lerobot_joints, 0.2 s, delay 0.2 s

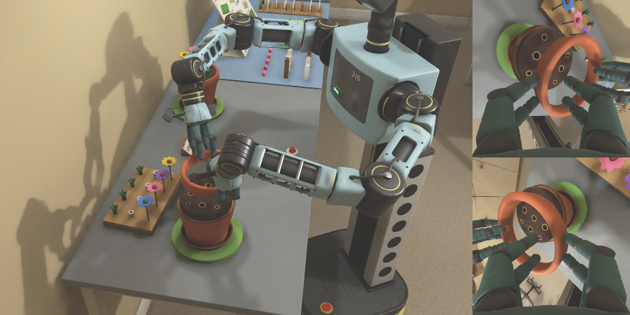R joints 97 23 -92 72 -62 68 -45, 555 14 223, -1 54 -84, -1 -84 -54, 36, tips 18 -26 131, 19 26 131, -19 26 131, -19 -26 131. L joints 81 43 -68 78 -72 86 -56, 556 150 226, -1 -55 -84, -1 -84 55, 36, tips 19 26 131, 19 -27 131, -19 -27 131, -19 26 131. Torso joints 680. Base. Camera 833 1012 1038, -27 -73 -63, -94 34 0
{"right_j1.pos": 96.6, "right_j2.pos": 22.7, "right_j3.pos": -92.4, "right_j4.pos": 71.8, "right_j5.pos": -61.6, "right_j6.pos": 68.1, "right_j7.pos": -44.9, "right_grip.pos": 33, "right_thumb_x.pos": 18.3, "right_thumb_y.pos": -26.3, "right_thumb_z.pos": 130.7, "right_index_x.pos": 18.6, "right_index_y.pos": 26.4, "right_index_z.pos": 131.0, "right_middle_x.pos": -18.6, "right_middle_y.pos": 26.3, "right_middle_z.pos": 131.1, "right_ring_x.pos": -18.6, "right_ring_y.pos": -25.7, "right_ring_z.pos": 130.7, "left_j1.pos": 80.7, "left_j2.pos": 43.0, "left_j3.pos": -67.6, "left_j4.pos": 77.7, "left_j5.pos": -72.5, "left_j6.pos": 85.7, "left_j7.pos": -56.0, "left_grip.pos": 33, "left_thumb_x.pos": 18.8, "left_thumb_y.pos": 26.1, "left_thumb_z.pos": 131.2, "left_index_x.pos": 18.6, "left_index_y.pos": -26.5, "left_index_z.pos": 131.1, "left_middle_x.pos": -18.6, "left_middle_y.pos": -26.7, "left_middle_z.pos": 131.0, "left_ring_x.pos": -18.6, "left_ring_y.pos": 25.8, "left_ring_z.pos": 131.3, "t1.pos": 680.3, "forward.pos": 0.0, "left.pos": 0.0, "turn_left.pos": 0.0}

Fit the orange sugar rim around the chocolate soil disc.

{"right_j1.pos": 93.7, "right_j2.pos": 13.4, "right_j3.pos": -92.2, "right_j4.pos": 58.1, "right_j5.pos": -61.8, "right_j6.pos": 67.9, "right_j7.pos": -49.8, "right_grip.pos": 19, "right_thumb_x.pos": 18.3, "right_thumb_y.pos": -25.7, "right_thumb_z.pos": 130.2, "right_index_x.pos": 18.6, "right_index_y.pos": 20.8, "right_index_z.pos": 130.0, "right_middle_x.pos": -18.6, "right_middle_y.pos": 22.0, "right_middle_z.pos": 130.3, "right_ring_x.pos": -18.6, "right_ring_y.pos": -26.0, "right_ring_z.pos": 130.8, "left_j1.pos": 80.3, "left_j2.pos": 39.9, "left_j3.pos": -68.0, "left_j4.pos": 66.8, "left_j5.pos": -73.3, "left_j6.pos": 86.7, "left_j7.pos": -64.3, "left_grip.pos": 19, "left_thumb_x.pos": 18.8, "left_thumb_y.pos": 26.3, "left_thumb_z.pos": 131.2, "left_index_x.pos": 18.6, "left_index_y.pos": -21.5, "left_index_z.pos": 130.1, "left_middle_x.pos": -18.6, "left_middle_y.pos": -20.3, "left_middle_z.pos": 130.0, "left_ring_x.pos": -18.6, "left_ring_y.pos": 26.1, "left_ring_z.pos": 131.4, "t1.pos": 680.4, "forward.pos": 0.0, "left.pos": 0.0, "turn_left.pos": 0.0}
